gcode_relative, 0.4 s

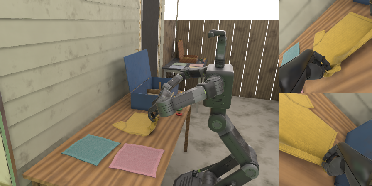R 450 -128 836, -20 0 -98, 98 1 -20, 0, tips 16 45 122, 19 59 125, 4 56 124, -12 51 122, -27 53 109. L 402 126 880, -14 0 -99, -99 0 14, 0, tips 17 -63 114, 25 -48 122, 3 -53 124, -12 -50 122, -28 -53 109. Base. Camera -1 1545 1572, 33 -89 -31, -94 -35 1

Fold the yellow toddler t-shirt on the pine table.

T1 G91 G1 X8.8 Y0.2 Z4.3 A0.0 B3.3 C0.0 S0.0
T2 G91 G1 X28.0 Y-0.9 Z8.4 A-0.1 B2.9 C0.0 S0.0
